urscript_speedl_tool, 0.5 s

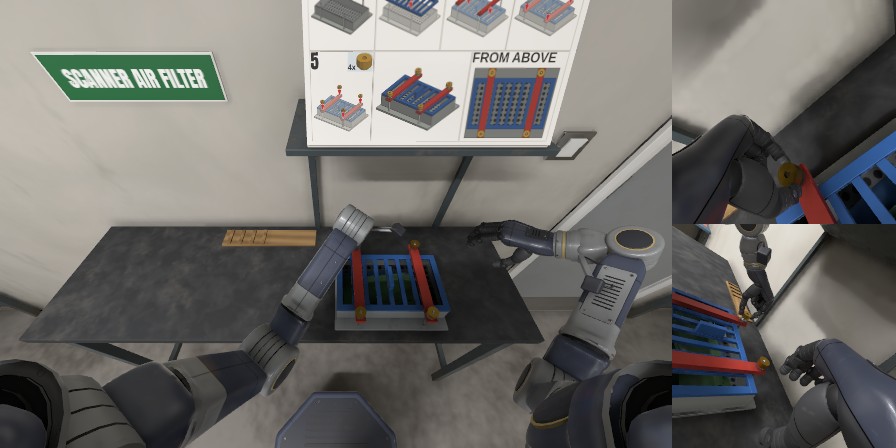R 376 504 341, -31 93 21, -76 -38 53, 65, tips 15 7 124, 21 86 126, 4 87 125, -12 87 122, -28 89 109. L 61 579 434, 0 100 0, -9 0 -100, 11, tips 16 -28 125, 15 -64 125, 6 -45 62, -10 -43 56, -22 -41 51. Base. Head 0 49. Camera 685, 0 75 66, 100 0 0

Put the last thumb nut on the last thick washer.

speedl(in_tool([0.000, 0.000, 0.000, 0.00, 0.00, 0.00]), a=5) # right
rq_move(84) # right
set_thumb([0.000, 0.000, 0.000]) # right
set_index([0.000, 0.000, 0.000]) # right
set_middle([0.000, 0.000, 0.000]) # right
set_ring([0.000, 0.000, 0.000]) # right
set_little([0.000, 0.000, 0.000]) # right
speedl(in_tool([0.001, -0.001, 0.009, 0.00, 0.00, 0.00]), a=5) # left
rq_move(255) # left
set_thumb([0.000, 0.000, 0.000]) # left
set_index([0.000, 0.000, 0.000]) # left
set_middle([0.000, 0.000, 0.000]) # left
set_ring([0.000, 0.000, 0.000]) # left
set_little([0.000, 0.000, 0.000]) # left
set_base([0.000, 0.000, 0.000])
set_head([0.00, 0.00])
